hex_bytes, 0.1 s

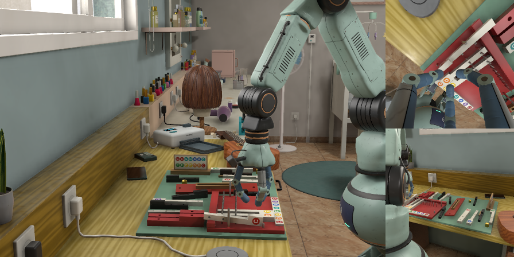R 158 433 1245, 0 100 0, -20 0 98, 30, tips 0 -23 146, 20 11 147, -20 13 147. Base. Camera 521, 0 20 98, 100 1 0

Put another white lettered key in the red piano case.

7FA8038457FA80B80CCA4800800800800800800800800800800800800
